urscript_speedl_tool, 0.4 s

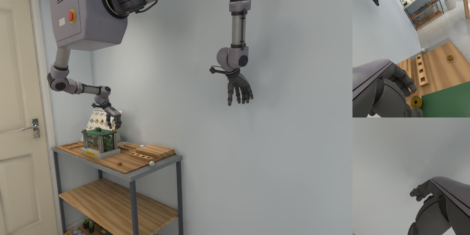R 274 87 1035, 0 100 0, 66 0 75, 96, tips 15 -12 123, 26 105 124, 5 106 125, -16 106 122, -40 102 103. L -427 259 1456, -2 100 0, -91 -2 41, 32, tips 15 -23 124, 23 -71 125, 5 -70 125, -12 -42 59, -27 -38 54. Base. Camera 453, -1 14 99, 100 4 0

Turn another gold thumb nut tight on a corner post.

speedl(in_tool([0.000, 0.000, 0.000, 0.00, 0.00, 0.00]), a=5) # right
rq_move(0) # right
set_thumb([0.000, 0.000, 0.000]) # right
set_index([0.000, 0.000, 0.000]) # right
set_middle([0.000, 0.000, 0.000]) # right
set_ring([0.000, 0.000, 0.000]) # right
set_little([0.000, 0.000, 0.000]) # right
speedl(in_tool([-0.001, -0.001, 0.001, 0.00, 0.01, -1.91]), a=5) # left
rq_move(167) # left
set_thumb([0.000, 0.000, 0.000]) # left
set_index([0.000, 0.000, 0.000]) # left
set_middle([0.000, 0.000, 0.000]) # left
set_ring([0.001, 0.003, 0.011]) # left
set_little([-0.001, 0.000, 0.006]) # left
set_base([0.000, 0.000, 0.000])
